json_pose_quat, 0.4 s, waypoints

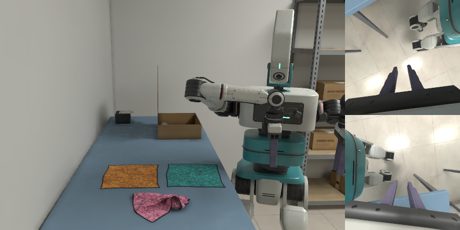R 304 -14 143, 0 5 -100, 100 0 0, 33. L 313 221 143, 0 -5 -100, -100 0 0, 33. Base. Camera 1504 -108 611, -94 -25 -24, -26 97 0
{"right": {"position": [0.304, -0.014, 0.143], "rotation": [0.019, -0.709, -0.705, -0.017], "gripper": 0.033}, "left": {"position": [0.313, 0.221, 0.143], "rotation": [0.019, 0.706, -0.708, 0.019], "gripper": 0.033}, "base": [0.000, 0.000, 0.000]}

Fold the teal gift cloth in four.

{"left": {"position": [0.313, 0.220, 0.143], "rotation": [0.014, 0.709, -0.705, 0.020]}, "base": [0.000, 0.000, -0.243]}
